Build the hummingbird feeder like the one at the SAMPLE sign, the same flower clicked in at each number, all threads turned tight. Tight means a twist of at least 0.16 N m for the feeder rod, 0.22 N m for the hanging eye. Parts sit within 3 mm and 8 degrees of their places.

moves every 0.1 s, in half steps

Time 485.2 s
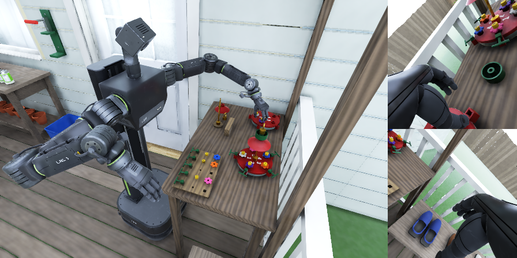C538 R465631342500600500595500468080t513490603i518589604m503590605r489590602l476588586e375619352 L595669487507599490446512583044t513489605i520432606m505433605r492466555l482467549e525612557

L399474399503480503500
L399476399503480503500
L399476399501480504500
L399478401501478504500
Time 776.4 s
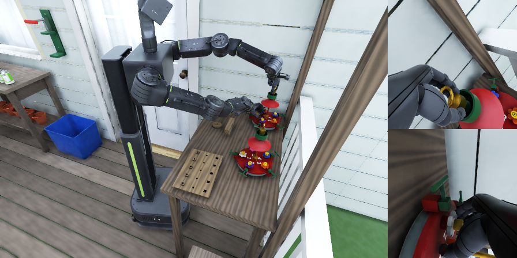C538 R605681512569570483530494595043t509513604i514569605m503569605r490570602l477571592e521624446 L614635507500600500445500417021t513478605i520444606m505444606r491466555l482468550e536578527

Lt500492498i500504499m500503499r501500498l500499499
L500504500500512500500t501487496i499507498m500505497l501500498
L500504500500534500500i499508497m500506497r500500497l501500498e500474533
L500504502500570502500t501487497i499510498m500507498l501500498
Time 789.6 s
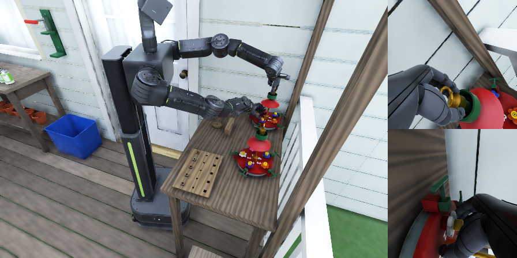C538 R605681512569570483530495595044t509512604i514569605m503569605r490570602l477571592e521624446 L614635507500600500446500416020t513477604i520444605m505445605r492466555l482467550e536579526

L498502500500512500500t501487496i499509498m500508497e498486508
L500502500500534500500t501490497i499507498m500506497r500500498l501500498
L500504502500570502500t501493498i499506498m500505498r500500498l500500498
L500504500500604502500r500500498l500500498e496480619
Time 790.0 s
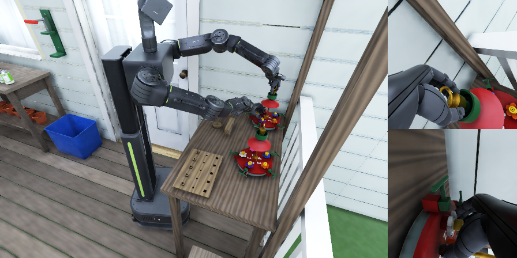C538 R605681512569570483530494595044t509513604i514570605m503569605r490570602l477571592e521625446 L614635507500600501425500434019t513477604i520445605m505446605r492466552l483467547e536574532

L498502500498624501500t501491498m500504499r500500498l500500498
L498502500498630500500t501489498i499506499r500500498l500500498
L498502500498632500500t501488497i499507498m500505498r500500498
L498502500498632500500i499508498m500506498r500500498l500499498
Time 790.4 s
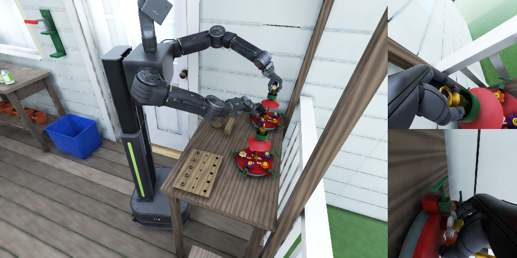C538 R605681512569570482530495595044t509512604i514569605m503569605r490570602l477571592e521625446 L614635507499600501400499509018t513476604i520444605m505445605r492466549l482467545e534575554

L500502500498630500500r500499498
L502502500498626500500
L502502500498622500500l500499499
L502502500498618500500
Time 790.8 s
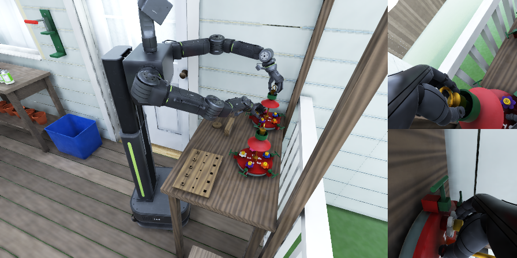C538 R605681512569570482530495595044t509512604i514569605m503569605r490570602l477571592e521625446 L614635507500600502436498577018t513476604i521445605m505446605r492465548l482466543e534587559

L499502498496590501500t500488496r499499499
L497502497496552501500
hold
hold
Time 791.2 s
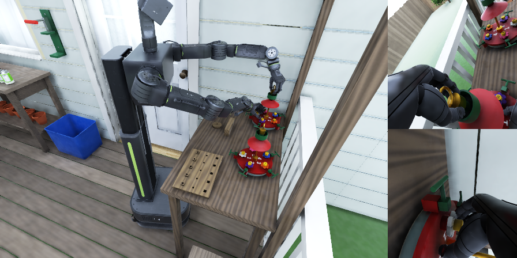C538 R605681512569570482530495595044t509512604i514569605m503569605r490570602l477571592e521624446 L614635507500600500463500593018t513476604i521445605m505446605r491464547l482465543e537592549

hold
L498502500500496500500m500505498
L498500500500484500500t500494499i499503499m500502499
Re498500508 L498498500500464500500t501500500i500499500m500499500e490484545
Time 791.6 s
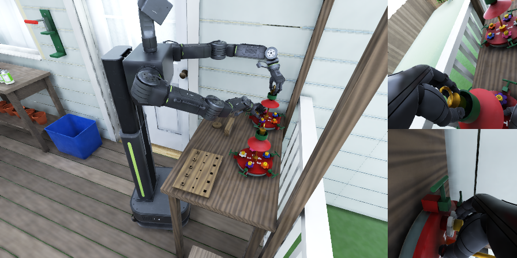C538 R605681512569570482530495595044t509512604i514569605m503569605r490570602l477571592e521625446 L614635507500600500458500591019t512477604i520445605m505446605r491464547l482465543e537592551

L500498500502430500500t500501500
L500500500500400500500t501501500i500498500m500499500
L497500497500382500500t501502500i500498500m500498500
L497500497498376500500t501503500i500497500m500497500
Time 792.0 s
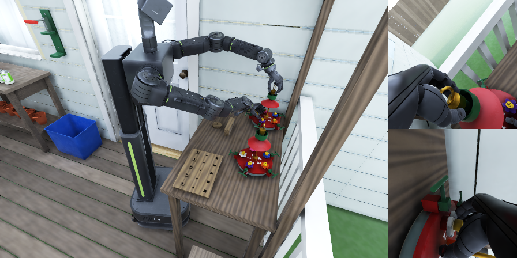C538 R605681512569570482530495595044t509512604i514569605m503569605r490570602l477571592e521624446 L614635507499600501413498550024t513479604i521443605m505443605r491464547l482465543e534583560

L499498496499374498500t500506500i500494500m500492500r500502502l500501502e501428457
L500498498499374498500m500492500r500502505l500501505
L502498499500372498500m500495500r500501504l500501503
L502498499502372499500m500499500e516496390
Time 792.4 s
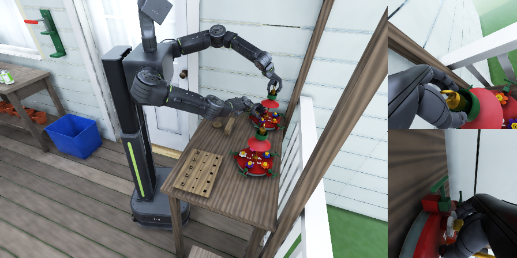C538 R605681512569570482530495595044t509512604i514569605m503569605r490570602l477571592e521624446 L614635507499600499403499474036t513485604i521437605m505435605r491466551l481467546e534573551

L502498499502372499500r500500502l500500501
L500498498502378500500i499499500
L497500497502414500500m501501500
Lr500500502l501500501
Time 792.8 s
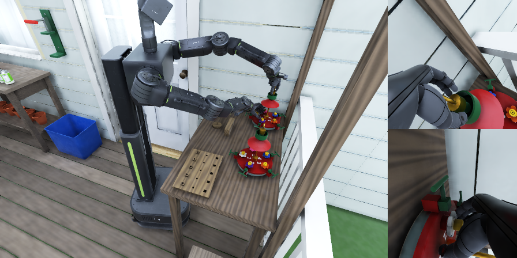C538 R605681512569570483530495595044t509512604i514569605m503569605r490570602l477571592e521624446 L615635507500600499439500421036t513485604i520436605m505436605r491466553l481467547e537578532

Ll501500501
Lr500500502l500500501
Ll500500501
Lt500498500i500502500m500503500l500501502
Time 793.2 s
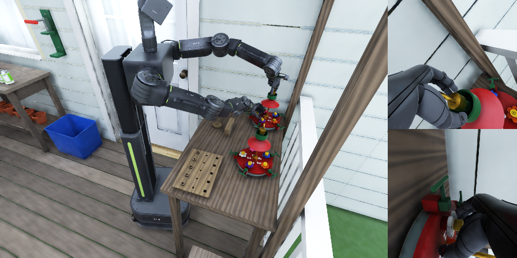C538 R605681512569570483530495595044t509512604i514569605m503569605r490570602l477571592e521624446 L614635507500600500441500419036t513485604i520436605m506437605r491466555l482467549e537579529

L500500500500498500500t500492500i500508500m500508500
L500500500500496500500t500498500i500502500m500501500
L500500500500494500500t500494499i500503499m499503499r500500499l501500499e498502483
L500500500500494500500t500498500i500504500m500505500r500500501l501500500e498502483
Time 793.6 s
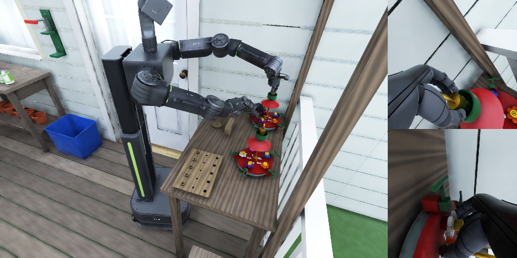C538 R605681512569570483530495595044t509512604i514569605m503569605r490570602l477571592e521624446 L614635507500600500443500418025t513479604i520441605m505441605r491466555l482468550e537579528

L500500500500494500500t500497500i500504500m500505500e496500483
L498500500500494500500t500498500i500503500m500504500r500500501e498502485
Lt500497500i500503500m500499499e500500485
Li500499500
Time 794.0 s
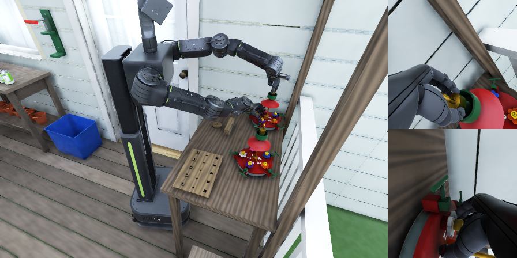C538 R605681512569570483530495595044t509512604i514569605m503569605r490570602l477571592e521624446 L614635507500600500445500416021t513477604i520444605m506443605r492466556l482468550e536579526

L498502500500512500500t500497500i500502500m500504499r500500499
L500504502500534500500t501492498i499505498m499508498r500500497l500500498
L500504502500570502500i499506498
L500504502500602502500t500491497i499506498m500507498r500500497l501500498e494480620
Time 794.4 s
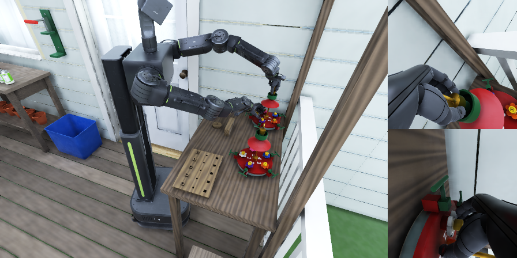C538 R605681512569570483530495595044t509513604i514570605m503569605r490570602l477571592e521624446 L614636507500600500425500434018t514476604i519445605m505445605r492466553l482468548e536575532

L498502501498622501500t499489497l501500498
L498502500498630500500t499488497i500506499m500507498r500500498
L498502500498632500500t499487496r500500498l500500498
L500502500498632500500r500500498l500500498
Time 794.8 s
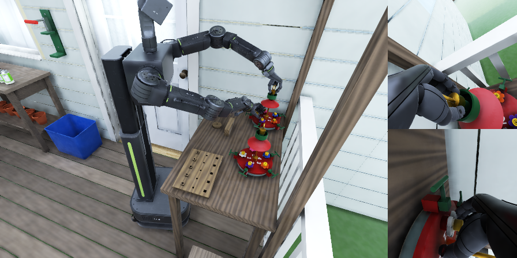C538 R605681512569570483530495595044t509512604i514569605m503569605r490570602l477571592e521624446 L614636507499600501400499509018t514475604i520446605m505445605r492467551l482467546e534575554

L500502500498630500500r500500498
L502500500496628499500i499506498m500508497r500500498l500499498
L501500502496622499500
L504500501496618499500
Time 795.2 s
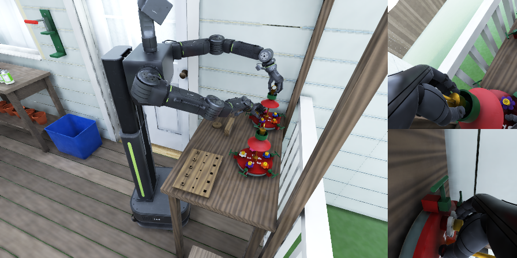C538 R605681512569570482530495595044t509512604i514569605m503569605r490570602l477571592e521624446 L614635507499600501435499576018t514476604i520446605m505445605r492467549l482467544e534587560

L500502498496592499500r500499499l500499499
L499502498496554499500
Lt497487496m501506498r500499499
hold
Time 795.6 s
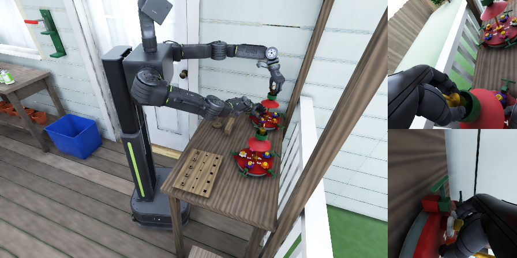C538 R605681512569570483530495595044t509512604i514569605m503569605r490570602l477571592e521624446 L614636507500600500463500593018t514476604i520446605m505446605r492466548l482466543e537592549

hold
L498500500500496500500r500499500l500499500
L498500500500482500500t499494498i499502499m500503499
Re498502508 L500498500500464500500t501500500i500499500m499500500r500501500l500501500e491484541
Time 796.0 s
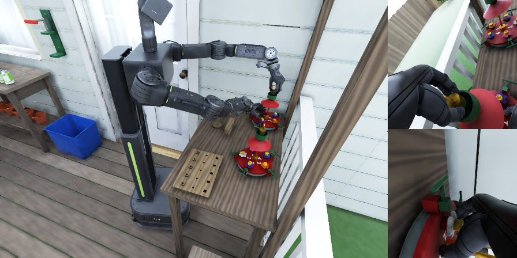C538 R605681512569570483530495595044t509512604i514569605m503569605r490570602l477571592e521624446 L614635507500600500457500590019t513477604i520446604m506445605r492465548l482465543e537592551

L500498500502430500500t501501500m500499500r500501500l500501500
L498498500500400502500t501501500i500498500m500499500
L496500499498382500500t500501500i500498500m500498500
L497500497498376500500t500503500i500497500m500497500e492422492
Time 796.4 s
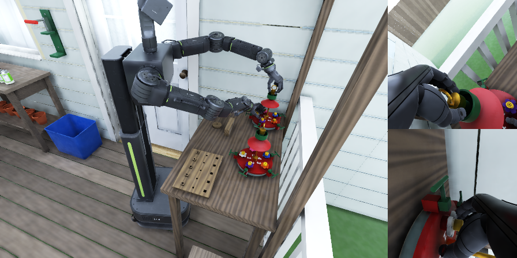C538 R605681512569570482530495595044t509512604i514569605m503569605r490570602l477571592e521624446 L614635507499600501413499550024t514479604i520443605m505443605r492466548l481466543e534583561

L499500496498374500500t500506500i500493500m500493499r500500503l500500501
L503498497498372500500m500494499r500501503l501501504
L502498499500372498500t499504500m500496500r500500506l500500504e513472408
L502498500502372499500l500500502
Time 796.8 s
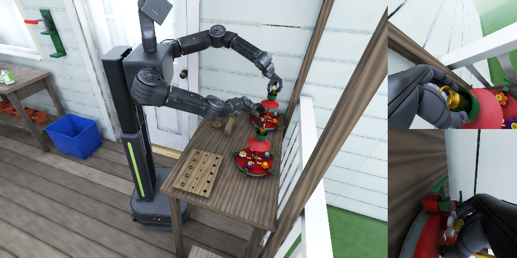C538 R605681512569570483530495595044t509512604i514569605m503569605r490570602l477571592e521625446 L614636507499600499403499474036t513485604i520437605m505436605r492467553l482466547e534573551

L502498500502372499500l500500501
L500498498502378500500r500500502l501501503
L497500495502416500500l500500501
L495502495502458500500l500500501
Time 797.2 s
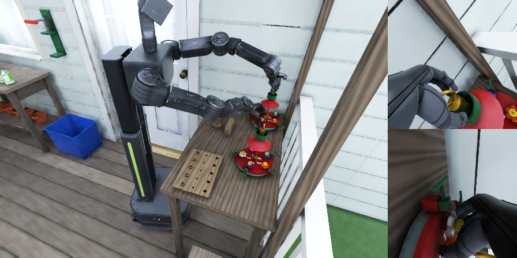C538 R605681512569570483529494595044t509513604i514570605m503569605r490570602l477571592e521625446 L615635507500600499438500421036t513485604i520437605m506436605r492466555l482467549e537578532

Ll500500501
hold
hold
L498500501500498502500t500498500i500502500m500503500
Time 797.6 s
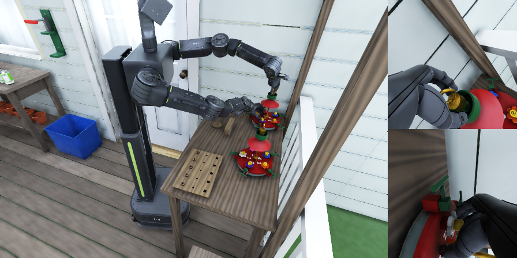C538 R605681512569570483530495595044t509513604i514570605m503569605r490570602l477571592e521625446 L614635507500600500441500419036t513485604i520437605m506436605r492466555l482467550e537579529

L498502501500496502500t500492500i500507500m500508500e499500489
L498502501500494500500t500497500i500503500m500503500e499500487
L500500500500494500500t500495499i499502500m500502499r500500499e498502483
L500500500500494500500t500500501m500502500r499500500e498502483
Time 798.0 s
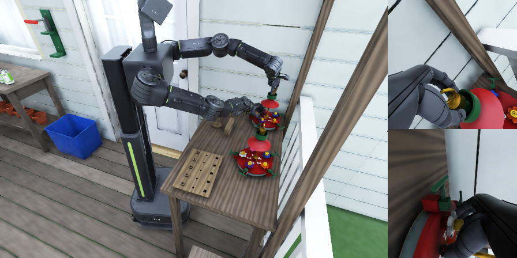C538 R605681512569570483530495595044t509513604i514570605m503569605r490570602l477571592e521624446 L614635507500600500444500417026t513479604i520441605m506441605r492466555l482467550e536579528

L500500500500494500500t500497500i500503500m500504500e498502483
Lt500497501r500500501e499502487
Lt500495500i500503500m500504500
L498502500500512500500t500501500i500503500m500499500
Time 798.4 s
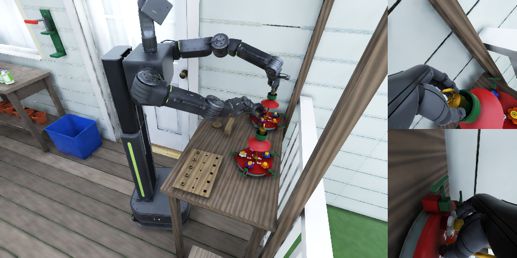C538 R605681512569570483530495595044t509513604i514570605m503569605r490570602l477571592e521624446 L614635507500600500445500416021t513478605i520444605m506444605r492466556l482467550e536578526

L500502500500534500500t500498499i500499500m500501499
L500504502500570500500t500492498i500501500m500504499r500500499
L500502502500602502500t501486496i499505499m500506498r500500497l500500498e497480615
L498500501500624502500t501485496i499506499m499507498l501500498
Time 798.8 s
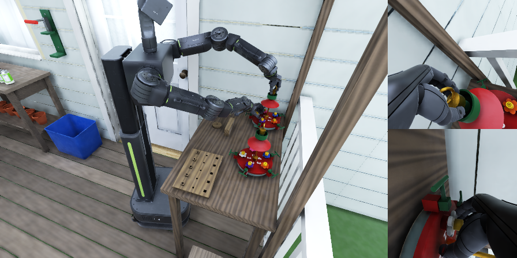C538 R605681512569570483530495595044t509513604i514570605m503569605r490570602l477571592e521624446 L614636507499600501414500450019t513476604i520444605m505445605r492466554l482467549e536574538

L498500500498630500500r500500497
L500500500498632500500i499506498m500507498l501499498
L500500500498632500500t500487496i499507498r500500498
L500500500498630500500r500500498l500500498
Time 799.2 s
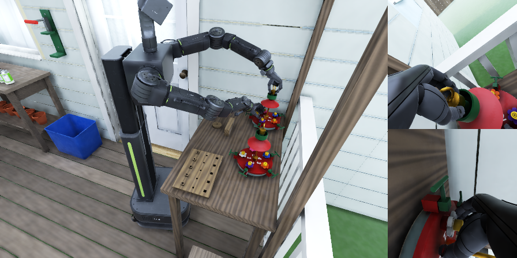C538 R605681512569570483530495595044t509512604i514569605m503569605r490570602l477571592e521625446 L614636507499600501404498529019t513475604i520444605m505444605r492466551l483466546e534577558

L500500500496628499500
L502500500496624499500r500500498l500500498
L502500500498620500500
L500500498496592499500
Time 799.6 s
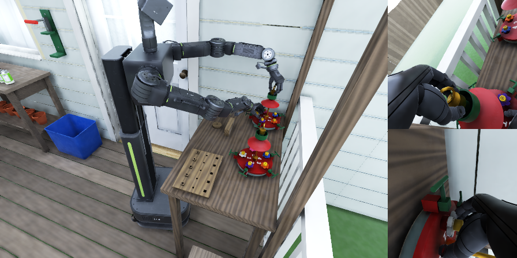C538 R605681512569570482530495595044t509512604i514569605m503569605r490570602l477571592e521625446 L614636508499600501450499587018t514476604i520444605m505445605r492467549l482466544e535590556

L497500497496552499500t499487496r500499498l500499499
L497500497
hold
hold
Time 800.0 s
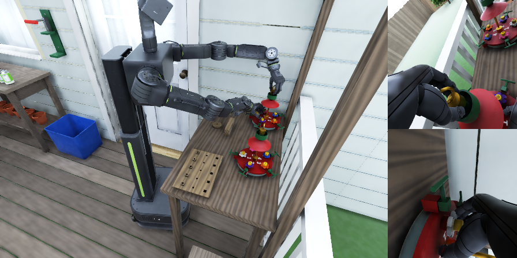C538 R605681512569570482530495595044t509512604i514569605m503569605r490570602l477571592e521624446 L614636507500600499463501593018t513476604i520444605m505445605r492466548l482465543e537592549

L499498498502484500500t499487497i499505499m500506498r499499500l500499499
Re496502507 L499496498502462500500t500494499i500502500m500503499l500500499e490482547
L498496500502428500500t501500500i500499500m500499500r500501500l500501500
L498498500500400500500t501500500i500498500r501501500l500501501
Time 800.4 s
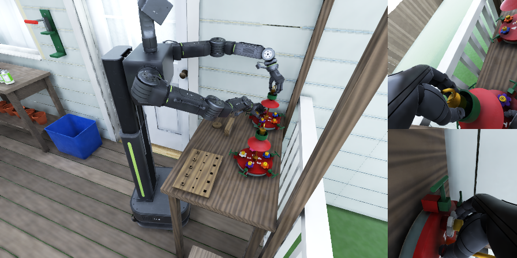C538 R605681512569570482530495595044t509512604i514569605m503569605r490570602l477571592e521625446 L614635507499600501438499578021t512478605i520444605m505444605r492466548l482466543e535589556

L498500500498382500500t501501500i500498500m500498500e483426533
L497500497498376500500t501501500i500497500m500498500
L499500498498374500500t501503500i500496500m500496500
L500500498500372498500t500506500i500494500m500493500r500500502l500500502
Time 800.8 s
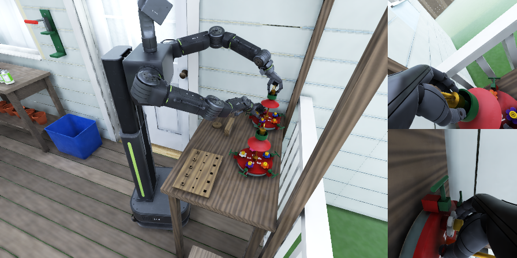C538 R605681512569570482530495595044t509512604i514569605m503569605r490570602l477571592e521625446 L614636507499600499401499513027t513480605i520440605m505440605r492466548l482466544e533576558

L502498499500372498500t500506500i500496500r499499504l500500503
L502496499502372499500m500497500r499500504
L502498499502372499500l501502503e515518376
L500500500502378500500m500501500r500500502l501501503
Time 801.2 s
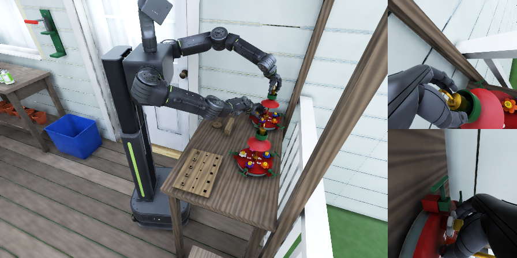C538 R605681512569570483530495595044t509512604i514569605m503569605r490570602l477571592e521625446 L615635508500600499421499439036t513485605i520437605m505436605r492466552l482467548e536574542

L497500497502416500500r500500502l501501502
L495500497502458500500
L496502499502486500500r500500502l500500501
L498502501
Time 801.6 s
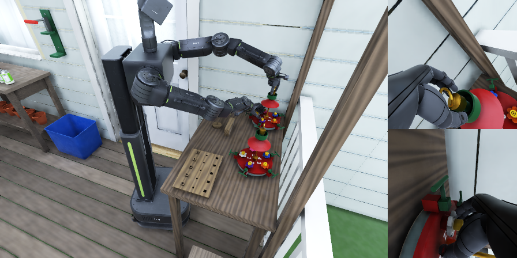C538 R605681512569570483530495595044t509512604i514570605m503569605r490570602l477571592e521625446 L614635507500600500441500419036t513485605i520437605m505437605r492466554l482467549e537578530

hold
Lt500497500i500502500m500503500
L500500500500498500500t500494500i500508500m500505500
L501502502500496500500i500510500m500505500
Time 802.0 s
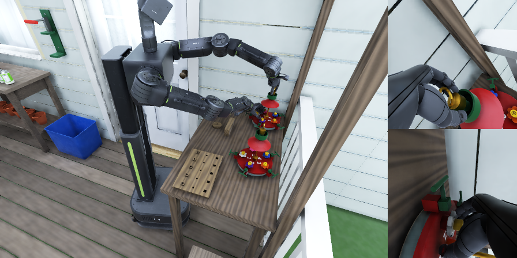C538 R605681512569570483530495595044t509512604i514569605m503569605r490570602l477571592e521625446 L614635507500600500442500419028t513481605i520441605m505440605r492466555l482467550e537579529

L501502502500496500500t500495500i500505500m500505500
L500502502500496500500t500495500i500504500m500505500
L500500500500494500500t500498500i500501500m500501500e498504483
L500500500500494500500t500494498i500503499m500502499r500500499l500500499e497500481
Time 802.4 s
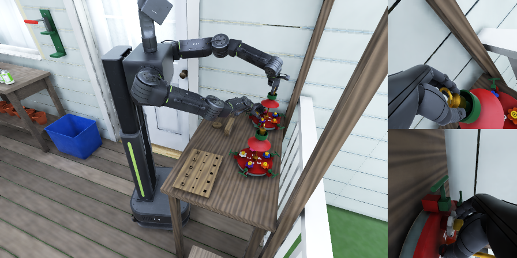C538 R605681512569570483530495595044t509512604i514570605m503569605r490570602l477571592e521625446 L614636507500600500444500417021t513478605i520445606m505444606r492466555l482467550e537579528

L500500500500494500500r500500498l500500498e497500481
L498500501500498500500t501492498i499505499m500504499
L498502501500512500500t501491498i499506499m500505499r500500498l501500498
L500502502500534500500t501489498i499506499r500500498l501499498
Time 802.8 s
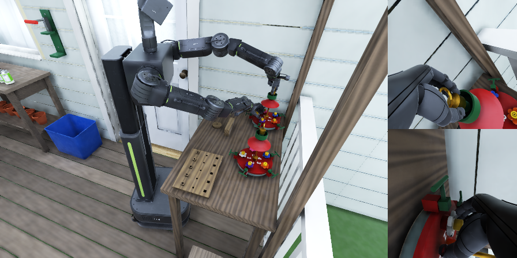C538 R605681512569570483530494595044t509513604i514570605m503569605r490570602l477571592e521625446 L614636507500600500442500419019t513477604i520446605m505445605r492466552l482467547e536578527

L500504502500570502500i499506498m500505498r500500498
L500504502500602502500t501488497i499507498r500500498l500500498e497482617
L498502501500624502500t501486496m500505498r500500498l500500498
L498502501498632500500t500485495i499507498m499506498r500500498
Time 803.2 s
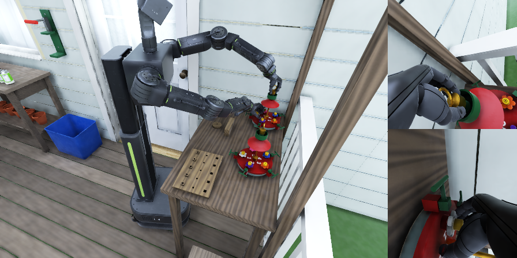C538 R605681512569570483530495595044t509513604i514570605m503569605r490570602l477571592e521625446 L614636507499600501405499468018t514476604i520447605m506446605r492466550l482466545e536574544

L500502502498632500500i499508498r500500498l500499498
L500502502498632500500r500499498
L500502502498630500500t499486496
L501502502496626499500
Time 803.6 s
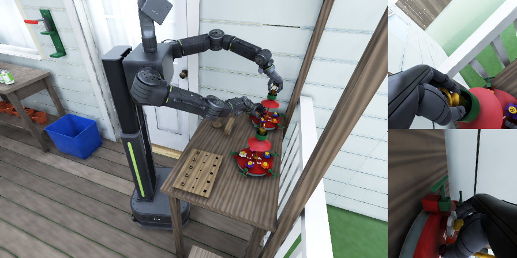C538 R605681512569570483530495595044t509512604i514569605m503569605r490570602l477571592e521625446 L614636507499600501412498547017t514476604i520446606m504445605r492465548l482466543e534580560

L503500503496622499500
L503500503498618500500i498509497r500499499l500499499
L500502500496592499500
L498502500496554499500
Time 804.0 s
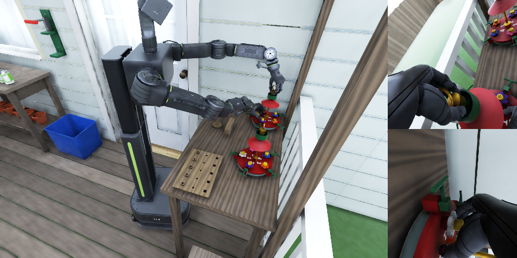C538 R605681512569570483529494595044t508513604i514570605m503569605r490570602l477571592e521625446 L615636507500600501459499591017t515476604i520447605m504446605r492464547l482465543e536591552

hold
Lt497486496m501506498
hold
Lt497487496
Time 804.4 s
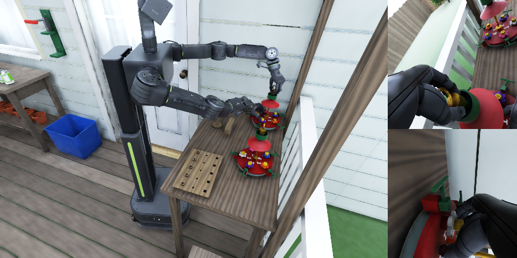C538 R605681512569570483530494595044t508513604i514570605m503569605r490570602l477571592e521625446 L614636507500600500463500593018t514476604i520447605m505445605r492464547l482465542e537592549

L500500500500490500500t499493498i499504499m500503499
L500500500500474500500t501500500i500499500m499500500e495490536
L500498502500442500500t501501500m499499500
L500498502500410500500t501501500i500498500m499498500
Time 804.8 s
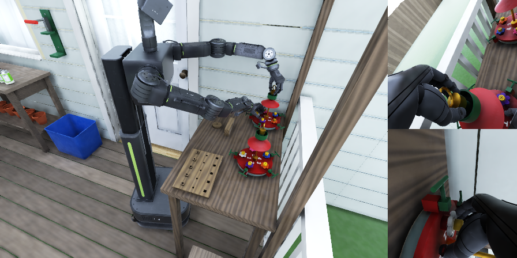C538 R605681512569570483529494595044t508512604i514570605m503569605r490570602l477571592e521624446 L615636508500600501443499582022t514478605i520444606m505444605r492464547l482465542e536590555

L498500500498386500500t500501500i500498500m500498500e481436549
L497500497498378500500t500503500i499498500m500497500
L497500497498376500500t500507500i500492500m500493500r500502502l500501501
L499500498498374500500t499506500i500493500r500502505l500502505
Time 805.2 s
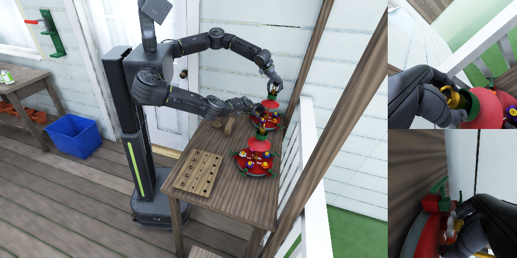C538 R605681512569570483530494595044t508512604i514570605m503569605r490570602l477571592e521625446 L614636508499600500402499521032t514483605i520439606m505439605r492466548l482465543e533578559

L500498498500372498500m501496500r500501504l500501503e514462415
L502498499500372498500t499501500r500500503l501501505
L502496499502372499500r500500502
L500500498502372500500l500501503
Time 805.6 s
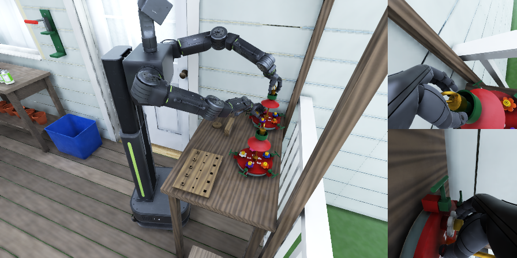C538 R605681512569570483530494595044t508512604i514570605m503569605r490570602l477571592e521625446 L615636508500600499416499445036t513485605i520436606m506436605r492466553l482467549e536574544

L497500497502398500500i500501500r500500502
L495502497502442500500l500500501
Lr500500502
hold
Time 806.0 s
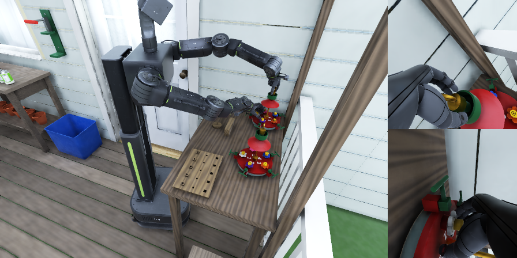C538 R605681512569570483530494595044t508513604i514570605m503569605r490570602l477571592e521625446 L615636508500600500441500420036t513485605i520437606m506436605r492466555l482467550e537579530

hold
Lt500499500i500502500m500501500
L499500498500498500500t500494500i500506500m500505500e499498487
L498500500500496500500t500490500i500507500
